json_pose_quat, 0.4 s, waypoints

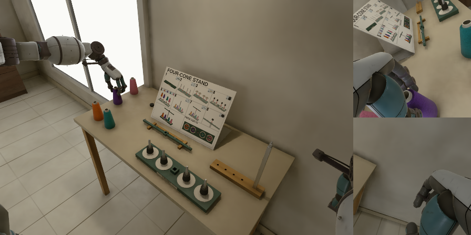R 776 -497 242, -1 -1 -100, 100 0 -1, 20, tips 24 30 133, 25 87 135, 9 54 93. L 624 641 95, 0 1 -100, -49 87 0, 33, tips 21 -30 153, 34 -83 155, 9 -83 155. Base. Camera 204 -492 789, 49 62 -61, 79 -61 1
{"right": {"position": [0.776, -0.497, 0.242], "rotation": [0.000, -0.706, -0.708, 0.005], "gripper": 0.020, "thumb": [0.024, 0.030, 0.133], "index": [0.025, 0.087, 0.135], "middle": [0.009, 0.054, 0.093]}, "left": {"position": [0.624, 0.641, 0.095], "rotation": [0.003, -0.255, 0.967, 0.002], "gripper": 0.033, "thumb": [0.021, -0.030, 0.153], "index": [0.034, -0.083, 0.155], "middle": [0.009, -0.083, 0.155]}, "base": [0.000, 0.000, 0.000]}

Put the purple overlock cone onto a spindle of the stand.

{"right": {"gripper": 0.021, "thumb": [0.024, 0.029, 0.133], "middle": [0.009, 0.054, 0.092]}, "left": {"position": [0.620, 0.587, 0.135], "rotation": [0.004, -0.255, 0.967, 0.003], "gripper": 0.018, "thumb": [0.022, -0.043, 0.151], "index": [0.033, -0.076, 0.153], "middle": [0.008, -0.077, 0.152]}}
